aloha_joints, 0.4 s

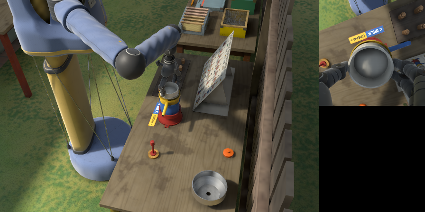R joints 90 51 -108 125 -76 -11 106, 576 -259 228, 0 -1 -100, 54 84 -1, 94, tips 0 -62 177, 15 55 178, -15 53 178. Torso joints 880. Base. Camera 698 -1681 1507, -9 70 -71, 100 9 -4
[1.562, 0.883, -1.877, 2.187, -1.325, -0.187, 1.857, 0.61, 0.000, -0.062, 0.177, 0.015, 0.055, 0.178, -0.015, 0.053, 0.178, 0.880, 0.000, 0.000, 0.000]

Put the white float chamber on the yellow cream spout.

[1.569, 0.882, -1.893, 2.185, -1.312, -0.190, 1.854, 0.52, 0.000, -0.047, 0.177, 0.015, 0.043, 0.178, -0.015, 0.042, 0.178, 0.880, 0.000, 0.000, 0.000]
